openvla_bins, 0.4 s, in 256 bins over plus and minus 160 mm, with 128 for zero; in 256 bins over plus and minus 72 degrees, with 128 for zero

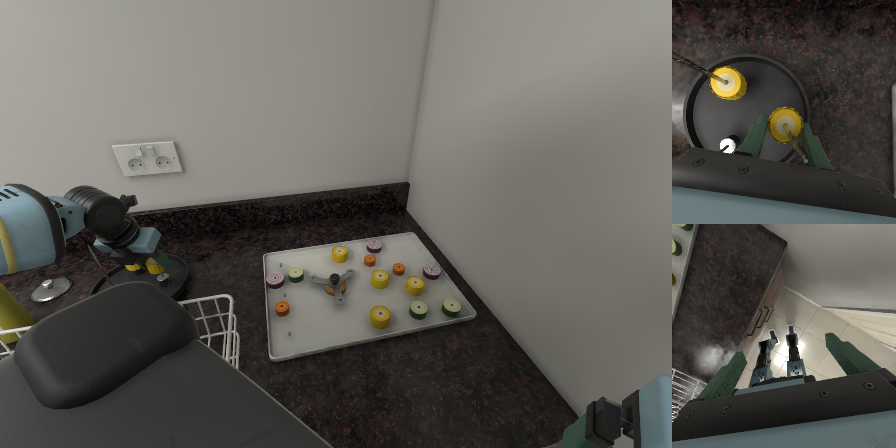R 242 213 222, 7 77 64, 82 32 -47, 110. L -425 93 704, 2 58 82, 100 2 -4, 42. Base. Head 35 34. Camera 554, 0 -83 -56

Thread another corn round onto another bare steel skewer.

128 128 128 128 128 128 255 128 145 140 128 128 128 75 128 128 128 128 128
